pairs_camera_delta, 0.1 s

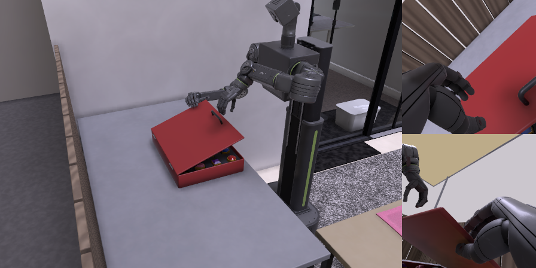R -22 -146 1800, 20 71 -67, -30 -61 -74, 12, tips 13 27 105, 17 52 106, 3 52 106, -11 52 102, -23 54 92. L 113 -105 1514, -1 87 50, 94 -16 30, 35, tips 13 -16 105, 18 -63 105, 3 -63 105, -11 -64 102, -23 -65 92. Base. Camera 951, -2 -86 -51

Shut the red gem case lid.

R: position x=+0 y=+0 z=+0 rotation rx=-0.1 ry=-0.2 rz=+0.3 grip=-4 thumb thumb_x=+0 thumb_y=+3 thumb_z=-1 index index_x=+0 index_y=+0 index_z=+0 middle middle_x=+0 middle_y=+0 middle_z=+0 ring ring_x=+0 ring_y=+0 ring_z=+0 little little_x=+0 little_y=+0 little_z=+0 | L: position x=-22 y=-24 z=+47 rotation rx=-0.2 ry=-2.0 rz=+0.4 grip=+1 thumb thumb_x=+0 thumb_y=+0 thumb_z=+0 middle middle_x=+0 middle_y=+0 middle_z=+0 little little_x=+0 little_y=-1 little_z=+0 | base forward=+0 left=+0 turn_left=+0.0
